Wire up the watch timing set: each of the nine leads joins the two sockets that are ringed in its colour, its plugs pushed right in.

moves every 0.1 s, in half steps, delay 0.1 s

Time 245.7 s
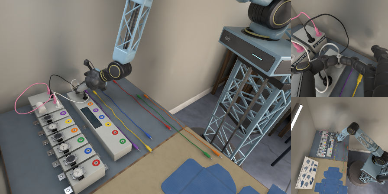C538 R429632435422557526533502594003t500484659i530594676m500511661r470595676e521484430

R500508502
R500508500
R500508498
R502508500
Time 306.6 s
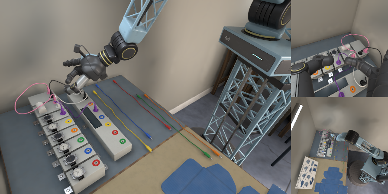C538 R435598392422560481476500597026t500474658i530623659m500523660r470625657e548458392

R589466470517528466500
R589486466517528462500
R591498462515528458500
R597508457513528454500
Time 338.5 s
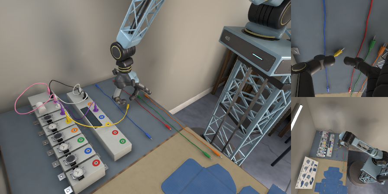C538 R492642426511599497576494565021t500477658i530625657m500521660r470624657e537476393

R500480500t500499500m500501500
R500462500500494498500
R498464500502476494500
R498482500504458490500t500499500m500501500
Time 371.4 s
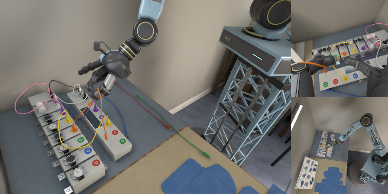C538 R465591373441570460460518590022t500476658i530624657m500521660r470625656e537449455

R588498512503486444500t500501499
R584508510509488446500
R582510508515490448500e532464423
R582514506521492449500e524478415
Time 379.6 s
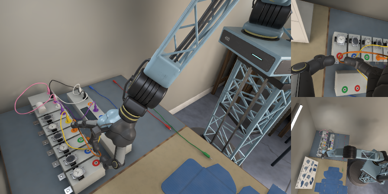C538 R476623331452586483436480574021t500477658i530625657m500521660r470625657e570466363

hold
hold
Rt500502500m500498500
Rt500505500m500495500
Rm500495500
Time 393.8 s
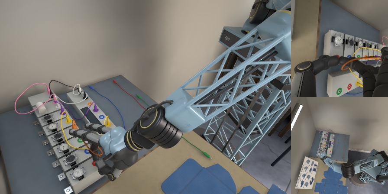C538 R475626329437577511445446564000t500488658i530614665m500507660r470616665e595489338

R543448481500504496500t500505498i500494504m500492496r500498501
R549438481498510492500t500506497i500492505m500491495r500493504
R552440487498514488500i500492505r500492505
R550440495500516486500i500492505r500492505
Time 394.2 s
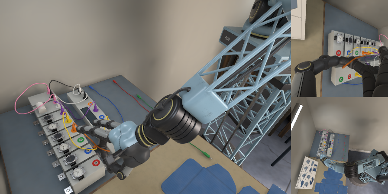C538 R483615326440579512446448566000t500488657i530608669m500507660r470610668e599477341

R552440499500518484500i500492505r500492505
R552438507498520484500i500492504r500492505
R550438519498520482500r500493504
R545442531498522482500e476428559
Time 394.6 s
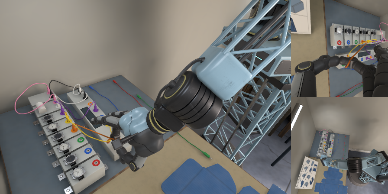C538 R494604327451585518450455574000t500489657i530598675m500508660r470600674e597461350

R541444539501522480500i500497501e474434561
R539452549501522480500m500489494e477442557
R537460557500522482500r500499500e479450555
R532470563498522482500m500488493e477458551
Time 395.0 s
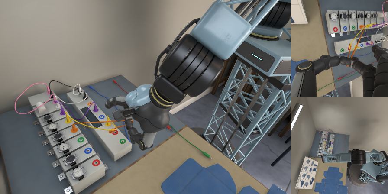C538 R501594337466591524456462582000t500490657i530595676m500509662r470597676e591448362

R530478569500522482500t500504498r500499500e475466547
R528486571500522482500r500498501
R524494575500522484500
R522498575500522484500
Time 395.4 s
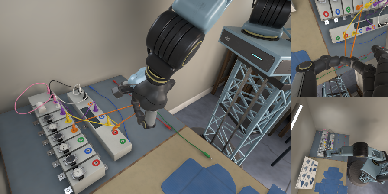C538 R505592352482595526464469588000t500490657i530595676m500509662r470596676e585440373

R522500577500522484500m500488493r500499500
R522500579500520486500m500488493
R522500579500518488500
R522500575500516490500
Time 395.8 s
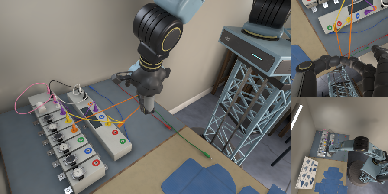C538 R508593368497596527473473593000t500490657i530595676m500508662r470594677e578437382

R520500567500512492500
R517500550
R515498534m500489493
Rt500505497
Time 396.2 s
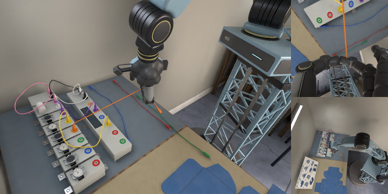C538 R510594379503596526477475594000t500490658i530595676m500507662r470594676e574435388

R512496508
hold
R510496504502502502500
hold
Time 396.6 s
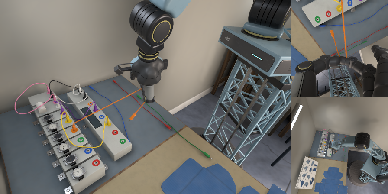C538 R510594380503596526477475594000t500490657i530595676m500507662r470594676e574435389

hold
hold
hold
hold
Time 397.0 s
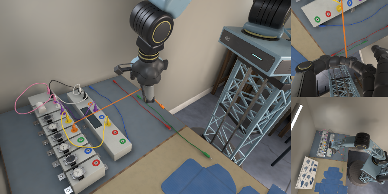C538 R510594381503596527477475594000t500490657i530595676m500507662r470594676e574435388

hold
hold
hold
hold
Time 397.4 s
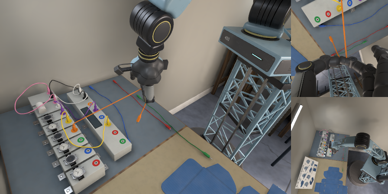C538 R510594380503596527477475594000t500490657i530595676m500507662r470594676e574435388

hold
hold
hold
hold
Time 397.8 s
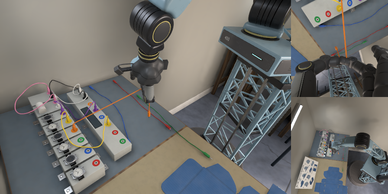C538 R510594380503596527477475594000t500490657i530595676m500507662r470594676e574435388

hold
hold
hold
hold
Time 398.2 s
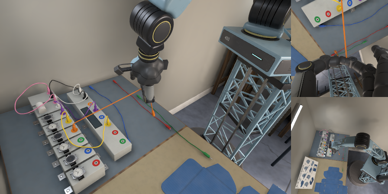C538 R510594380503596527477475594000t500490657i530595676m500507662r470594676e574435388

hold
R510494504
hold
hold
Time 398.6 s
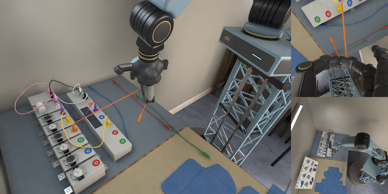C538 R510594380503596527477475594000t500490657i530595676m500507662r470594676e574435388

hold
hold
hold
hold
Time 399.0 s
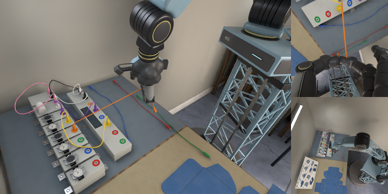C538 R510594381503596527477475594000t500490657i530595676m500507662r470594676e574435388

hold
hold
hold
hold
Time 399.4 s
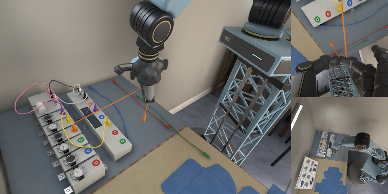C538 R510594381503596527477475594000t500490657i530595676m500507662r470594676e574435388

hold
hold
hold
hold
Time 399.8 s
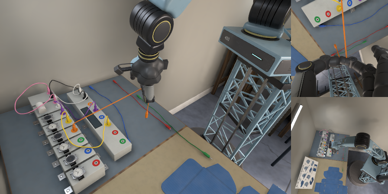C538 R510594381503596527477475594000t500490657i530595676m500507662r470594676e574435388

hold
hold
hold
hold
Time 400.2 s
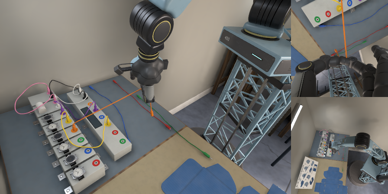C538 R510594381503596527477475594000t500490657i530595676m500507662r470594676e574435388

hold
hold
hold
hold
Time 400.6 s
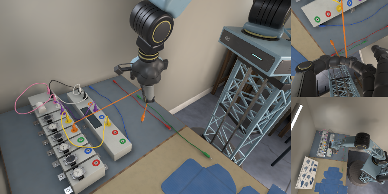C538 R510594381503596527477475594000t500490657i530595676m500507662r470594676e574435388

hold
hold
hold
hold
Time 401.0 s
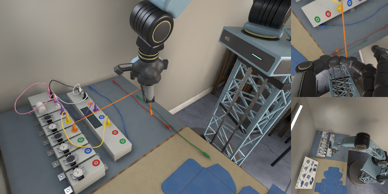C538 R510594381503596527477475594000t500490657i530595676m500507662r470594676e574435388

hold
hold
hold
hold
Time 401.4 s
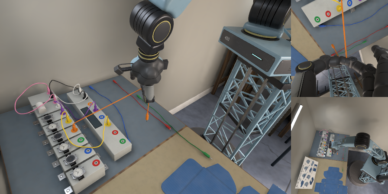C538 R510594381503596527477475594000t500490657i530595676m500507662r470594676e574435388

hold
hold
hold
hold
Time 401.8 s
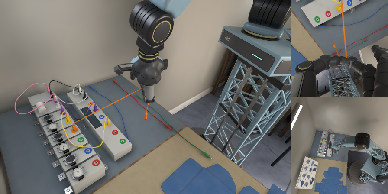C538 R510594381503596527477475594000t500490657i530595676m500507662r470594676e574435388

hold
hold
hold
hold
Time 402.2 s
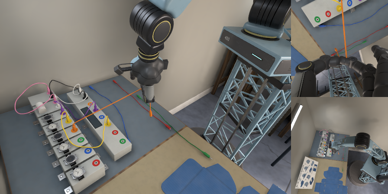C538 R510594381503596527477475594000t500490657i530595676m500507662r470594676e574435388

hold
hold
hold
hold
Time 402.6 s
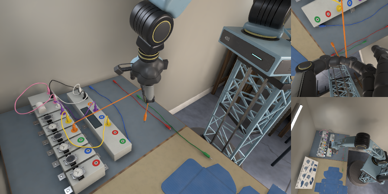C538 R510594381503596527477475594000t500490657i530595676m500507662r470594676e574435388

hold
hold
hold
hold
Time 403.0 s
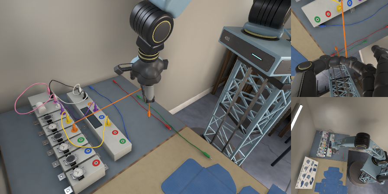C538 R510594381503596527477475594000t500490657i530595676m500507662r470594676e574435388

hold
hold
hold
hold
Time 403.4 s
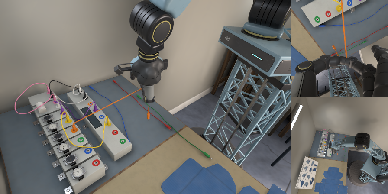C538 R510594381503596527477475594000t500490657i530595676m500507662r470594676e574435388

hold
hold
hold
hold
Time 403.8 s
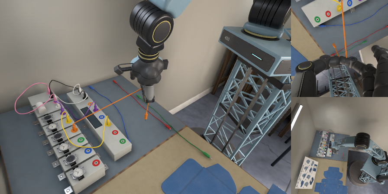C538 R510594381503596527477475594000t500490657i530595676m500507662r470594676e574435388

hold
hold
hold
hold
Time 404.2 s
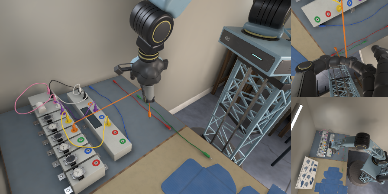C538 R510594381503596527477475594000t500490657i530595676m500507662r470594676e574435388

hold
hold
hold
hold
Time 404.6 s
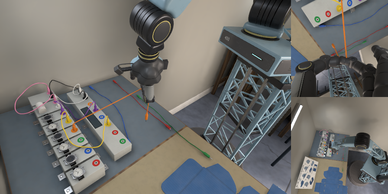C538 R510594381503596527477475594000t500490657i530595676m500507662r470594676e574435388

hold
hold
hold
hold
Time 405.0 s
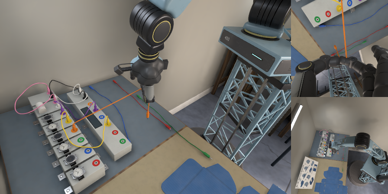C538 R510594381503596527477475594000t500490657i530595676m500507662r470594676e574435388

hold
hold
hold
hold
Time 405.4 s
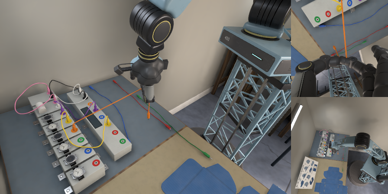C538 R510594381503596527477475594000t500490657i530595676m500507662r470594676e574435388

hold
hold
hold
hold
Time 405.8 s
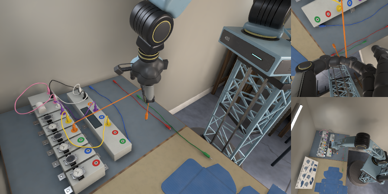C538 R510594381503596527477475594000t500490657i530595676m500507662r470594676e574435388

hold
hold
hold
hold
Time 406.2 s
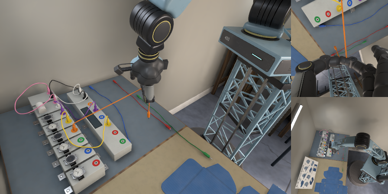C538 R510594381503596527477475594000t500490657i530595676m500507662r470594676e574435388

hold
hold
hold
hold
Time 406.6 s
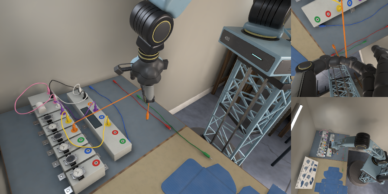C538 R510594381503596527477475594000t500490657i530595676m500507662r470594676e574435388

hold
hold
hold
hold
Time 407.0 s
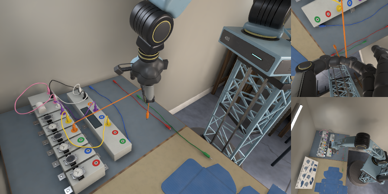C538 R510594381503596527477475594000t500490657i530595676m500507662r470594676e574435388

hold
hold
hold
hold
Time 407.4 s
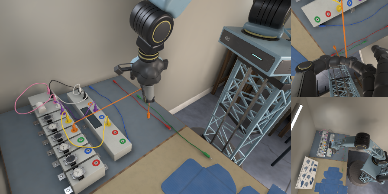C538 R510594381503596527477475594000t500490657i530595676m500507662r470594676e574435388

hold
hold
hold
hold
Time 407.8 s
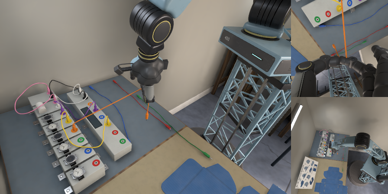C538 R510594381503596527477475594000t500490657i530595676m500507662r470594676e574435388

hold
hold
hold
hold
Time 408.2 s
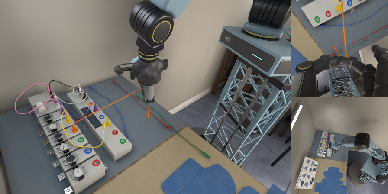C538 R510594381503596527477475594000t500490657i530595676m500507662r470594676e574435388

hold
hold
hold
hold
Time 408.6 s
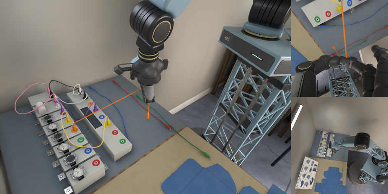C538 R510594381503596527477475594000t500490657i530595676m500507662r470594676e574435388

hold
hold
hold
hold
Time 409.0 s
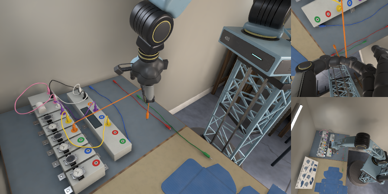C538 R510594381503596527477475594000t500490657i530595676m500507662r470594676e574435388

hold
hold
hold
R508510504502502496500
